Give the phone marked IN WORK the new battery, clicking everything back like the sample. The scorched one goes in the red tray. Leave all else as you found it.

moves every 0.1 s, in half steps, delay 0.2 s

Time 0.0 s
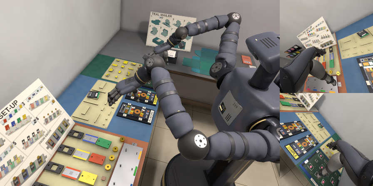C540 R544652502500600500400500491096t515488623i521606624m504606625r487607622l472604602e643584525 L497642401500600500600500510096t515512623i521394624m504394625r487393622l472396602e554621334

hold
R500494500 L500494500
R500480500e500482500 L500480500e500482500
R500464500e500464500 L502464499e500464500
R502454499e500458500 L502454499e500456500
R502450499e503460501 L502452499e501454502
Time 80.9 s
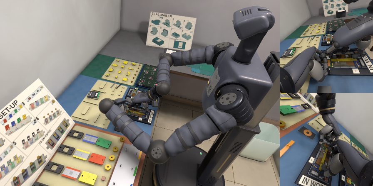C540 R516693436497600501403496525035t515513611i515581611m506544575r490540566l479539560e557650509 L499697436544589510511505401000t517461604i520447607m506455563r490457556l478458551e536666355

R500500500498498497500 Lt503481488i503517487m500500501r500500501l500500501
R500500500498498497500 Lt503486492i504513491m500500497r500499497l500499498
Lt502491495i503509495r500499497
R500500500501500497500 Lt501496497i502505497m500500497l500499498
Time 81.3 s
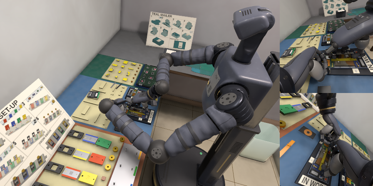C540 R516693435500600500403500524035t515513611i515581611m506544575r490540566l479539560e557650509 L499697436544589510511505401000t517459603i519449606m506456565r490458558l478459553e536666355

Lt501500500i501500500m500499497r500499498l500499498
Lt500503501i500498501m500499498
R498500501 Lm500500502r500500501l501500501
Lm500501504r500501503l501501503
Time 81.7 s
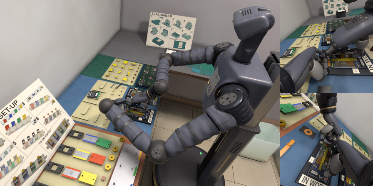C540 R516693435501600500403501524035t515513611i515581611m506544575r490540566l479539560e557650509 L499697436544589510511505401000t518460604i521448607m506455561r490457555l478458550e536666355

Lt501493497i501508496m500501505r500502504l501502504
Lt502485491i503515489r500501502
Lt503481487i503517486m500499500r500500499l500500499
R502506499 Lt503486491i502512491m500500497r500499497
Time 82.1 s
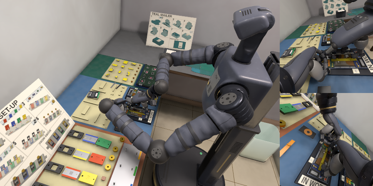C540 R516693436501600500403501524035t515513611i515581611m506544575r490540566l479539560e557650509 L499697436544589510511505401000t518460604i521450606m506456566r490458559l479460554e536666355

R502510499499500498500 Lt502490494i502509494m500500497l500499498
R502512499 Lt502495497i502504497m500500497r500499498l500499498
R500512500 Lt501500500i501500500m500499497r500499498l500499498
Lt501502501i500498501m500499498r499499498
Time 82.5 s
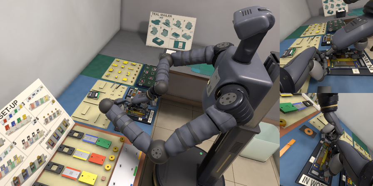C540 R516696435502600500403502524035t515513611i515580611m506544575r490540566l479539560e558651509 L499697436544589510511505401000t517459604i521450606m506455563r490457556l478458551e536666355

Ri500501501 Lm500500502r500500501l501500501
Lt500502501m500501504r500501503l501501503
Lt500498499i500503498m500501505r500502504l501501504
R500506500t501504496i501496497 Lt501490494i502510493
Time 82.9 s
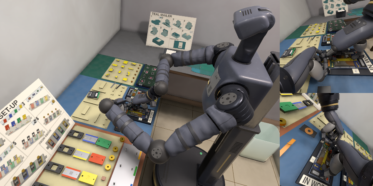C540 R516696435501600500403501524035t515512611i515580611m506544575r490540566l479539560e558651509 L499697436544589510511505401000t518461604i520447607m506455564r490457557l478458551e536666355

R500512500t501505496 Lt503482488i504516487m500500501r500500501l500500501
R500516500i501496497 Lt503487491i504512491m500500497r500499497l500499498
R503512501t500503500i500497500m500500499 Lt502491495i503508495r500499497
Rt500503501i500496501m500500498r500500499l500501499 Lt501496498i502504498m500500497
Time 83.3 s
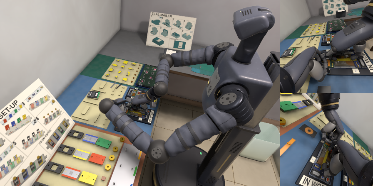C540 R516697435501600499403501524030t516516607i516578607m506544575r490540566l479539560e558651509 L499697436544589510511505401000t517459603i519449606m507456566r490458558l478459553e536666355

Rt500504499i500495499r500501498l500501498 Lt500501500i501500500m500500497r500499498l500499498
Ri501495499m500500498 Lt500503501i501498501m500499498
Lm500499501r500500501l500501501
R500508500 Lm500500504r500501503l501502503
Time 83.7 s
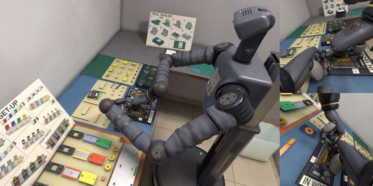C540 R516697435501600499403501524029t516517607i516578607m506544572r490541564l479540558e558652509 L500697436544589510511505401000t517461604i521448607m507455562r490457555l478457550e536666355

R500502500500500500500 Lt501493497i501507496m500501505r500501504l501502503
R500498500 Lt503484491i503515490m500501503r500501502
R500496500501500502500 Lt503481488i502517487m500500499r500500499l500499500
R500494500502500503500 Lt503486491i501512492m500500497r499499497l500499498
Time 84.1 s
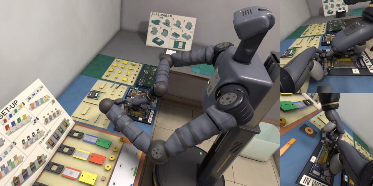C540 R516697435501600499403501524029t516517607i516578607m506544572r490541564l479540558e558652509 L499697436545589510511505401000t517459604i522450605m507456566r490458559l479460553e536666355

R500494500 Lt502491494i502508494
R500496500499500503500 Lt502496497i502504497m500500497r500499498l500499498
R500494500499500503500t500505499i500494499m500500499r500500499l500500499 Lt501500500i501499500r500499498l500499498
R500494500 Lt501503501i500497501m500499498
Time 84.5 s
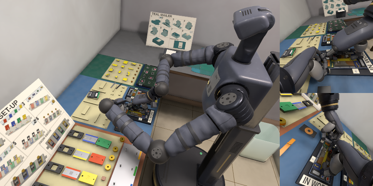C540 R516696435498600500403499524029t516517607i516578608m506544572r490541564l479540558e558651509 L499697436544589510511505401000t517459604i521450606m507456562r490457556l478458551e536666355

R500492500502500503500t501506498i501492498m500500498r500500498l500500498 Lm500499502r500500501l501501501
R500492500t500507498 Lm500500504r500501503l501501503
R500492500501500504500t500508497i501491497 Lt501493497i501508496m500501505r500502504l501502504
R498494501t501510498i501495499m500500499 Lt502484491i503515490m500501503r500501502l500501502
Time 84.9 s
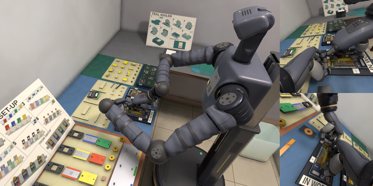C540 R516695435496600501403496524021t516521606i517571606m506544570r490541562l478540556e558651509 L499697436544589510511505401000t517461604i520447607m507455565r490458557l478459552e536666355

R500498500501500502500t501507499i501495499r500500499 Lt503481488i502517487m500500499r500500499l500500499
R500498500t500498501i500498502m500500505r500499504l500499504 Lt503486491i501512492m500500497r500499497
Rt500499502i500498503 Lt503491494i502509494l500499498
Rt501500501i500497502r500500504 Lt502495497i502504497m500500497r500499498l500499498
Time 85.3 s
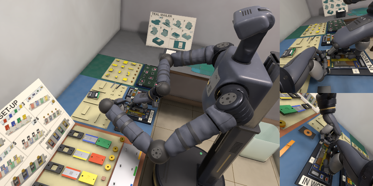C540 R516694435495600501403495524012t517528605i518566606m506544570r490540562l478539557e558651509 L499697436544589510511505401000t516459604i520450606m507456565r490458557l478459552e536666355

Rt501503501i501496501 L500500500t501500500i501500500r500499498l500499498
Rt500505500i500495500 Lt501503501i500498501m500499498
Ri500495500 Li499498501m500499502r500500501l501500501
Rt500504500i500495500 Lm500500504r500501503l501501503
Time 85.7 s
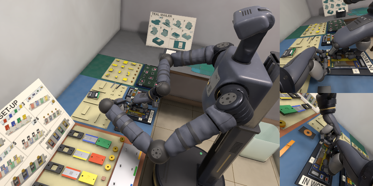C540 R516694435495600501403495524009t518529607i518562608m506544574r490540566l478539560e558651509 L499697436544589510511505401000t517460604i521448606m507456562r490457555l478458550e536666355

Ri501495500 Lt501497499i501503498m500501505r500501504l501501504
Rt500503500i501495500 Lt502488494i502511493
Rt500503500i501495500 Lt503481488i503517487m500500501l500500501
Rt500504500i500495500 Lt503483489i503515489m500500497r499499498l500499498
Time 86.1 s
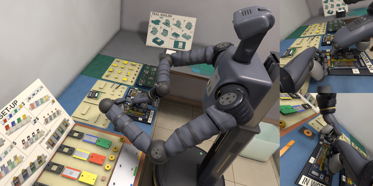C540 R516694435495600501403495524002t517533607i519556608m506544574r490540566l478539560e558651509 L499697436544589510511505401000t517460604i520449606m507456567r490458559l479459554e536666355

Rt500504500 Lt502488493i503511493
R500498500t500499500i499506500 L500498500t501493496i502507496m500500497r500499498
R500496500 L498492501500498500500t501498498i502503498m500500497r500499498l500499498
R496494501 L498488501500492500500t501503501i501498501r500499498
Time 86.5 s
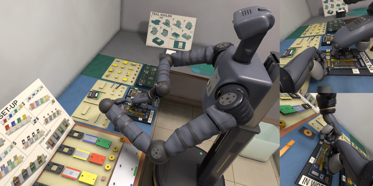C540 R516694435495600501403495524000t517537607i519553608m507544574r490540566l478539560e558651509 L499697436545589510511505401000t517459604i519449606m507456564r490457557l478458552e536666355

R491496504499498498500 L499490498500484500500m500499500r500500499l500500499
R484498506499496496500 L499498496500478500500t500502501m500500503r500501502l501501502
R480500506499496496500 L498500497500472500500t501494497i501506497m500500505r500502504l501502503
R478500507499496498500 L499500498500472500500t502485491i502513490
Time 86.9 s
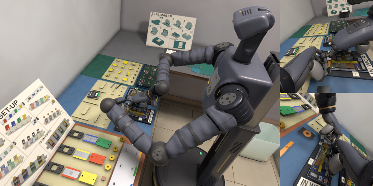C540 R513693436497600501403497522002t517534607i518559608m507544574r490540566l478539560e557650509 L499695435543589515524505403000t518462605i521448607m507456564r490457557l478458552e538667352

R481500508499496498500 L499500498500476500500t503481487i503517486m500500501r500500501
R487502506501496497500 L500502500500482500500t503485490i502513490m500500497r500499497l500499498
R494504502499498498500 L502510499500490500500t503490493i503510493r500499497
R498504501 L499512498500496500500t502494497i502505497m500500497
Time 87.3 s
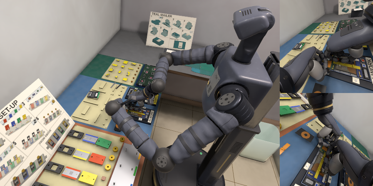C540 R510693437499600501402499520002t517534607i518559608m507544574r490540566l478539560e557649510 L499695436540589522539505408000t516459604i520450606m507456565r490458558l478459553e542669347

R500504500 Lt501499499i501501499m500499497r500499498l500499498
Lt501503501i500498501
L503500501m500500501r500500501l500500501
Lm500501504r500501503l501501503
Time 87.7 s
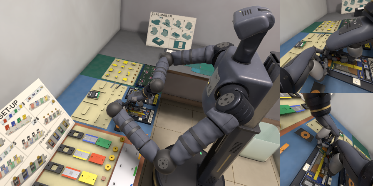C540 R509694437499600500402499519002t517534607i518559608m507544574r490540566l478539560e558649511 L498697435539589523541505409000t517460604i521449606m507455561r490457555l478458550e543670347

R502502499 Lt501493496i501506496m500501505r500502504l501502504
R502508499 Lt502484491i503514490r500501502l501501502
R502514499 Lt503481487i503517487m500499500r499500500l501500500
R500516500 Lt503485490i502513490m500500497r500499497l500499498
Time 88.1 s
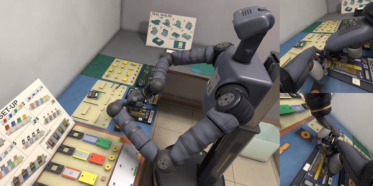C540 R510695437499600500402499519002t517534607i518559608m507544574r490540566l478539560e558650511 L499697435539589523541505409000t517459604i521450606m507456566r490458559l479459554e543670347

R500512500 Lt503490494i503510494m500500497
R500506500 Lt502494497i502505497m500500497l500499498
Rt500501500i500501500 Lt501499499i501501499m500499497r500499498l500499498
R500504500502500499500 Lt501503501i500498501r499499498
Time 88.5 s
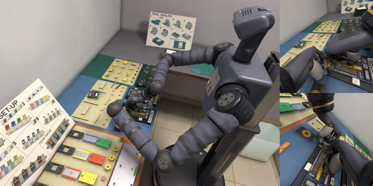C540 R510697437498600500402498519002t517534606i518559608m507544574r490540566l478539560e558651510 L499697435539589523541505409000t517459604i520450606m507456563r490458556l478458551e543670347

Lm500500502r499500501l500501501
Lm500501504r500501503l501501503
Rt500504500i500496500 Lt501493496i501506496m500501505r500501504l501502504
Lt502484491i503514490l501501502
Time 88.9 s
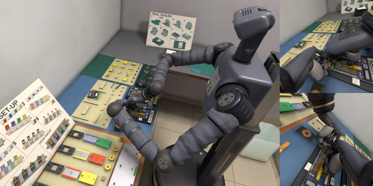C540 R510697437499600500402499519002t517535606i518559608m507544574r490540566l478539560e558651510 L499697435539589523541505409000t517462605i520448607m507456563r490458557l478459552e543670347

Ri500495500 Lt503481487i503517486m500499500r500500499l501500500
R501504502t500498500i500496500 Lt503485490i502513490m500500497r500499497l500499498
Ri501496500 Lt503490494i503510494m500500497
Rt501503498i501496498m500500499r500500499l501501499 Lt502494497i502505497m500500497r500499498l500499498
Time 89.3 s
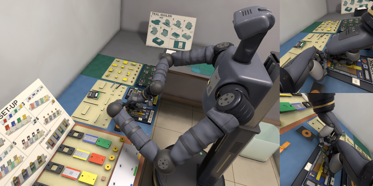C540 R510697437498600500402498519000t517537606i519554608m507544574r490540566l478539560e558651510 L499697435539589523541505409000t516459604i520449606m507456564r490457557l478459552e543670347

Rt502511494i502491494m500500497r500500497l501501498 Lt501499499i501501499m500499497r500499498l500499498
Rt503517490i503487490l501500497 Lt501503501i500498501
Rm500500497r500500497l501500497 Lm500500502r500500501l500500501
Rt502517490i503486490m500500497r500500497 Lm500501504r500501503l501501503
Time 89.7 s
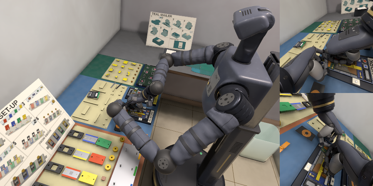C540 R510697437499600500402499519000t517537605i519553607m507544572r490540563l479539557e558651510 L499697435539589523541505409000t517461604i521448607m507455561r490457555l478458550e543670347

Rm500500497r500500497l500500498 Lt501494497i501506497m500501505r500502504l501502504
R501500502m500500497r500500497l500500498 Lt502485491i503513490l501501502
R500498500i503485490m500500497r500500497l500500498 Lt503480487i503517486m500500501r499500500l501500500
R500496500 Lt502485490i502513490m500500497r500499497l500499498
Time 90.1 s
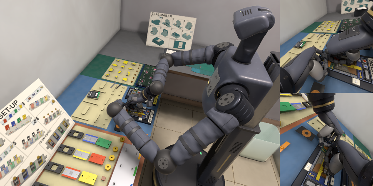C540 R510697437499600500402499519000t517538606i519553607m507544568r491540560l479539554e558651510 L499697435539589523541505409000t517459604i520450606m507456566r490459559l479459554e543670347

Rm500500497r500501498l500501498 Lt503489493i503509493
R500494500 Lt502494496i502505496l500500498
R500492500m500500497r499501498 Lt501499499i501501499m500499497r500499498l500499498
R500490500 Lt500503501i500498501m500499498
